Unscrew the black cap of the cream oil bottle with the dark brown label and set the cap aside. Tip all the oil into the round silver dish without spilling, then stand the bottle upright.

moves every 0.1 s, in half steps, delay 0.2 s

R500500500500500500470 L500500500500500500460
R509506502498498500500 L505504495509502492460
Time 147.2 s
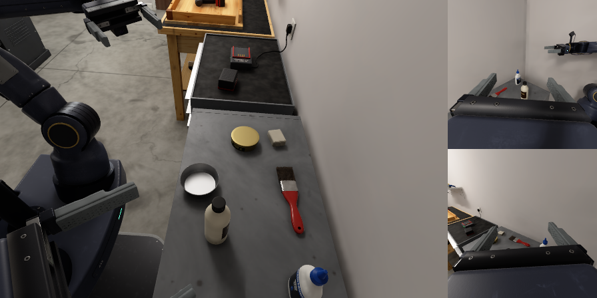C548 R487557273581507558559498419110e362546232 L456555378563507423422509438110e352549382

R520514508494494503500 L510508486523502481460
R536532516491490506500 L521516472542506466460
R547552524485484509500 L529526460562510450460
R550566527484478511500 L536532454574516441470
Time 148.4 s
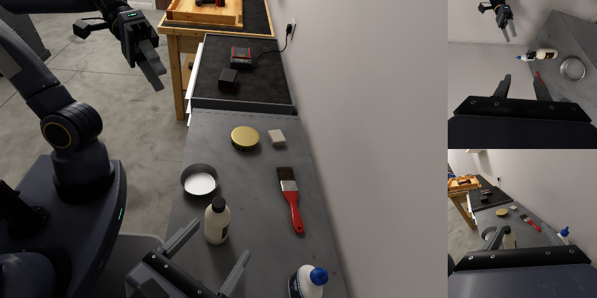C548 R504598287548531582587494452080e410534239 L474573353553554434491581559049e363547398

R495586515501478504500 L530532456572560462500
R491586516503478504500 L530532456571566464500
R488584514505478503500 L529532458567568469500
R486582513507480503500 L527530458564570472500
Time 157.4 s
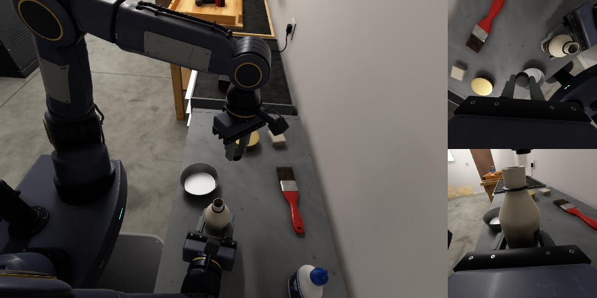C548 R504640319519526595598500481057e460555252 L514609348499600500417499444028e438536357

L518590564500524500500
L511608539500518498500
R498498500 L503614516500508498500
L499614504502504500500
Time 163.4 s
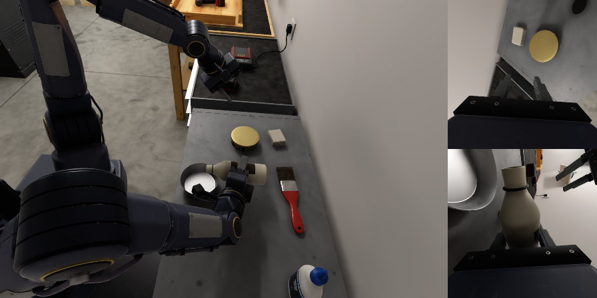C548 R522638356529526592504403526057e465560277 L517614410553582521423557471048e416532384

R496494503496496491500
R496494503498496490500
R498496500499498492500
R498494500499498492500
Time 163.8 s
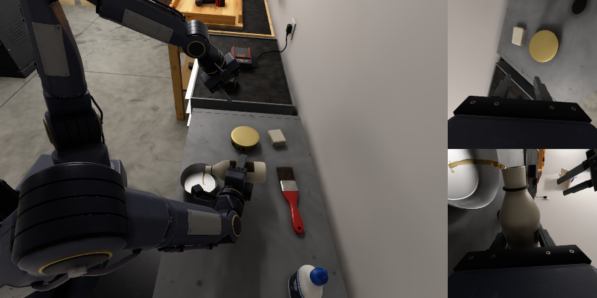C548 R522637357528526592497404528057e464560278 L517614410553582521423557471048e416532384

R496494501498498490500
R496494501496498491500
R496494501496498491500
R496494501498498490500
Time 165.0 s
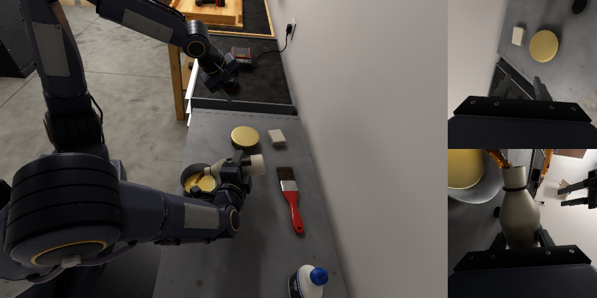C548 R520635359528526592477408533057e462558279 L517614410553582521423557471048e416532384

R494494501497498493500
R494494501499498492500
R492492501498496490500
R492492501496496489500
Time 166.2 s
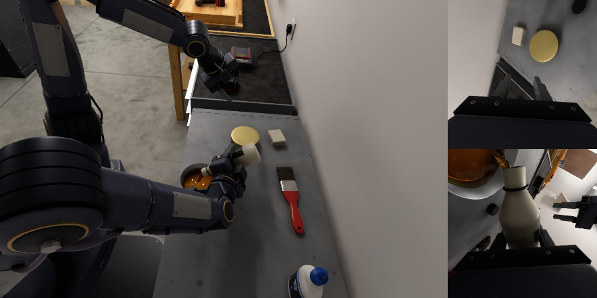C548 R516630362528526592450422538056e457553281 L517614410553582521423557471048e416532384

R481486506494494479500
R481486506494494479500
R481486506494494479500e484490513
R483488505494494479500
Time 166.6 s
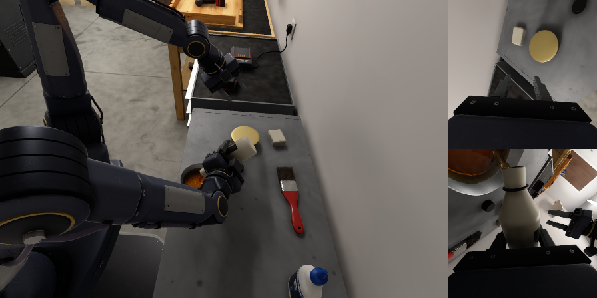C548 R512627363528526592435434539056e454551282 L517614410553582521423557471048e416532384

R485490505495496483500
R486494503497496486500
hold
hold
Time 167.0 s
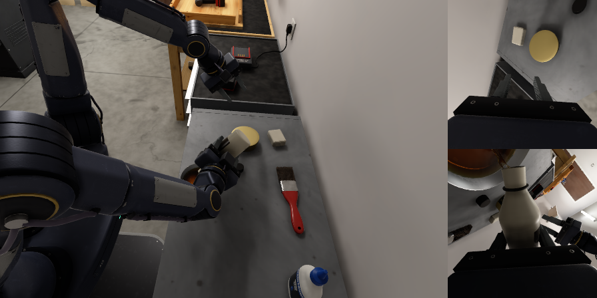C548 R509625365528526592426445538056e451549284 L517614410553582521423557471048e416532384

hold
hold
hold
R498496498
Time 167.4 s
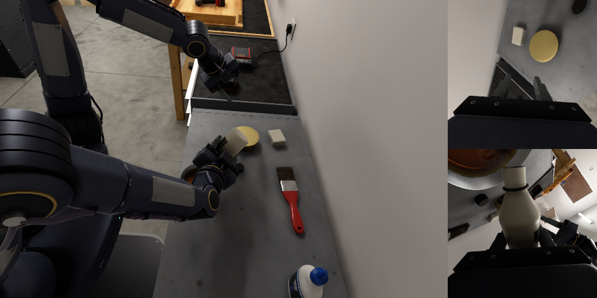C548 R509625365528526592425446538056e451549284 L517614410553582521423557471048e416532384

hold
R498498498
hold
hold
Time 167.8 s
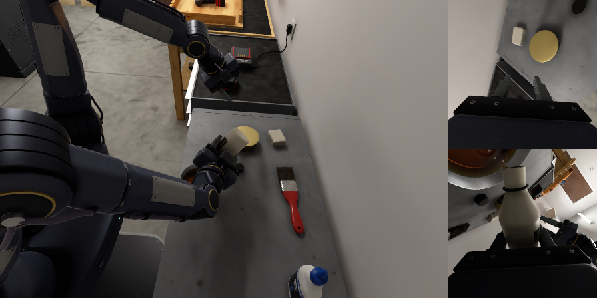C548 R509625365528526592425446538056e451549284 L517614410553582521423557471048e416532384

hold
hold
hold
hold
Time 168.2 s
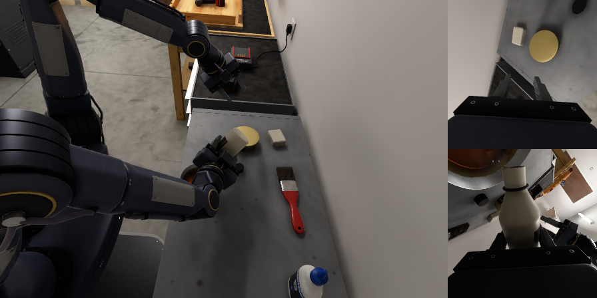C548 R509625365528526592425446538056e451549284 L517614410553582521423557471048e416532384

hold
hold
R509504494503504514500
R522514488508510531500
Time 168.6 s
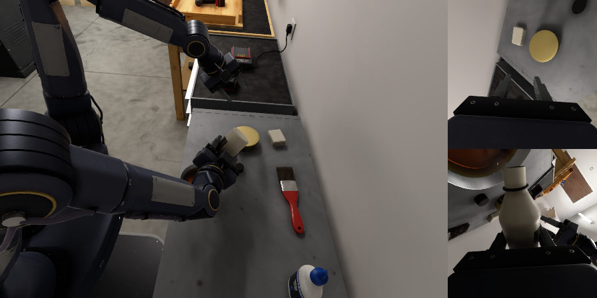C548 R509625365528526592425446538056e451549284 L517614410553582521423557471048e416532384

R537528479516514552500
R544538473523518567500
R541540472525522577500
R529536472525522579500
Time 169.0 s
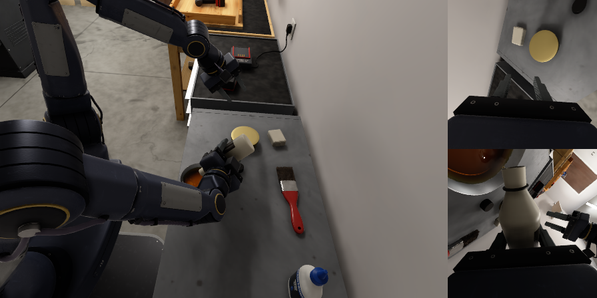C548 R517631361528526592454419537056e459555281 L517614410553582521423557471048e416532384

R517528472523522579500e525524481 L496496499
R505518475523522579500
R492506481525522577500
R483496477525522581500
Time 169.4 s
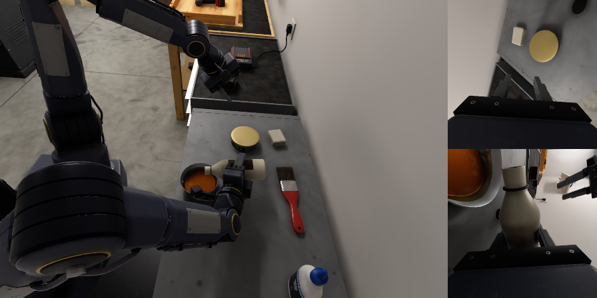C548 R521638356528526592514404523056e465560276 L517614410553582521423557471048e415532384

R472488459523520577500
R462486438523518577500
R459486424523514577500e480478447
R462486416522512581500e478478447
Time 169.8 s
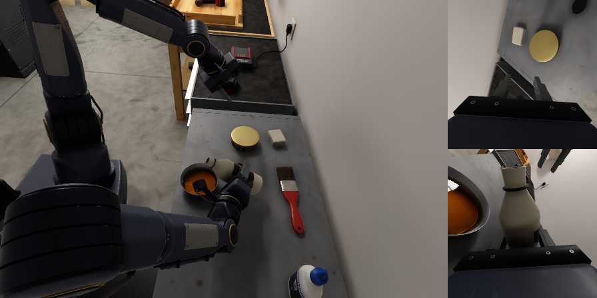C548 R517637349528526592562422503056e463557267 L517614410553582521423557471048e415532384

R461488414520512582500e478482447 L498498498
R461494412519512578500e480486451
R467510421514510561500
R474524436510506541500
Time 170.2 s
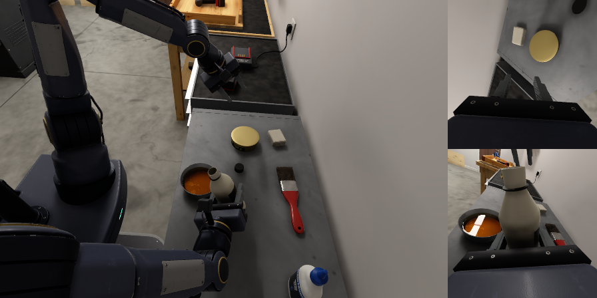C548 R508634328521526594597480484056e458553255 L517613410553582521423557471048e416532384

R483530465506502521500
R491528487
R497514496
hold
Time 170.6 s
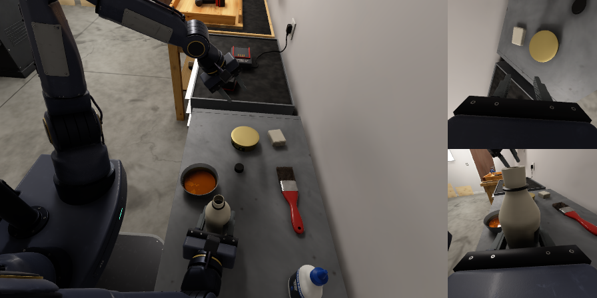C548 R504640319518525595598500481056e460556251 L517614410553582521423557471048e416532384

hold
hold
hold
R498500500500500500524
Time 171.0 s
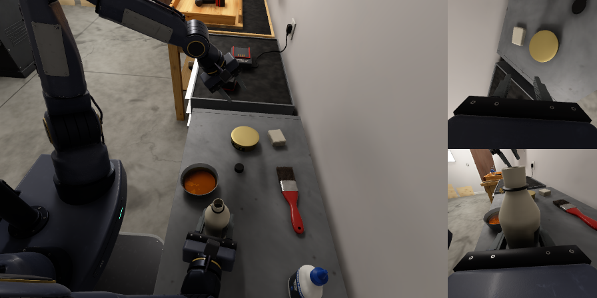C548 R504640319518525595598500481056e460556251 L517614410553582521423557471048e416532384

R498498500
hold
hold
hold
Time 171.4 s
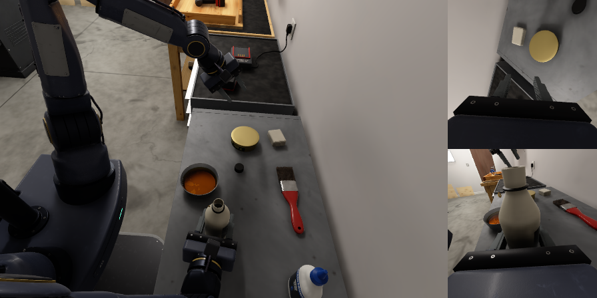C548 R504640319518526595598500481056e460556251 L517614410553582521423557471048e416532384

R497498496
R495496485
R492492469
R488484445
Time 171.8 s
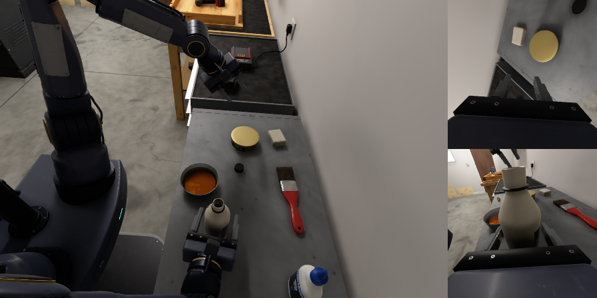C548 R504640318518526595598500481080e460555250 L517614410553582521423557471048e416532384

R486478427496500501500
R484476428486500503500
R486478439476500504500
R489478451472500505500
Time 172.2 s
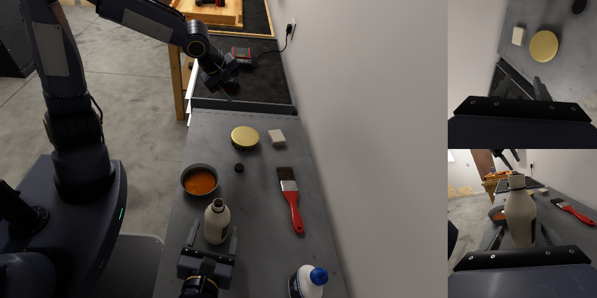C548 R502637306519528594598500481080e452550245 L517613410553582521423557471048e416532384

R490480457471498506500
R490478459471500506500
R490474459474500505500
R491476465482500503500
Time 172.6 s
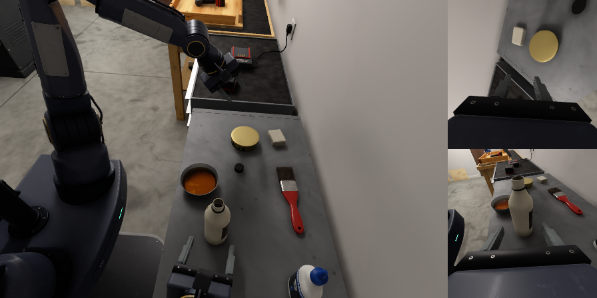C548 R500632295517548586598500481080e440542245 L517614410553582521423557471048e416532384

R493484475
R495490487498500500500
hold
hold
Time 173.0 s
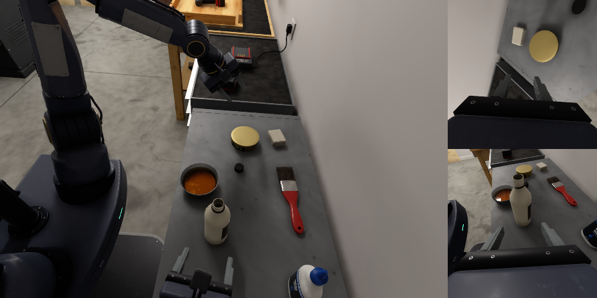C548 R498628289516557581598500480080e434539245 L517613410553582521423557471048e416532384

hold
hold
hold
R498500502
